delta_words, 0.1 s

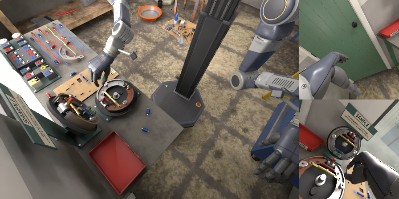R -212 524 367, -24 94 -25, -66 -34 -67, 4, tips 15 33 125, 16 60 126, 6 43 74, -10 40 66, -22 39 60. L 367 476 52, -17 96 -24, 56 29 77, 96, tips 15 12 123, 21 -106 124, 4 -106 125, -13 -107 122, -28 -104 102. Base. Camera 640, 2 88 48, 100 -2 0

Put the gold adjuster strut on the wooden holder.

R right 16 down 10 near 12 tipnear 1 tipleft 1 close 1t500501500i500500500m500500500r500500500l500500500 L right 0
